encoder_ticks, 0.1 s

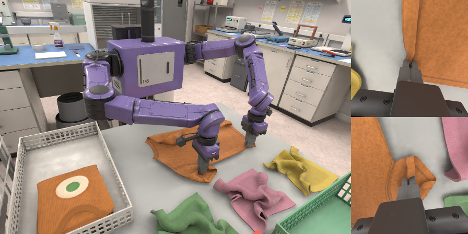R joints 84 23 90 78 -64 -103 9, 570 -80 802, 3 0 -100, 98 -21 3, 3. L joints 112 32 49 86 -48 -73 -39, 569 196 795, 3 -1 -100, -98 21 -3, 4. Torso joints 648. Base. Camera 918 -486 1319, -68 53 -51, 59 81 5
3003,2315,3072,2936,1315,872,2153,3,3322,2416,2604,3031,1500,1215,1602,4,648,0,0,2048

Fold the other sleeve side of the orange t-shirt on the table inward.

3044,2356,3065,3061,1278,868,2241,0,3367,2466,2584,3129,1402,1293,1641,6,649,0,0,2048
